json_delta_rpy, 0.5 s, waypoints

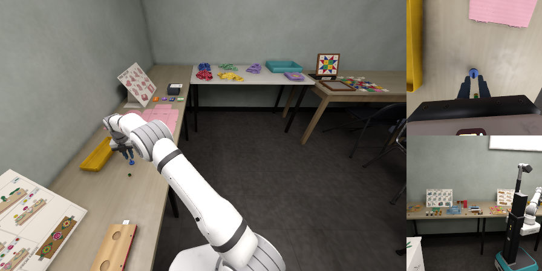R 650 402 56, 0 0 -100, -1 -100 0, 17. Base. Head -12 40. Camera 7 132 683, 75 -16 -64, -21 -98 0

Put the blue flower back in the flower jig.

{"arm": {"position": {"x": -2.1, "y": 2.6, "z": -32.7}}, "base": {"forward": -0.1, "left": 0.0, "turn_left": 0.0}}
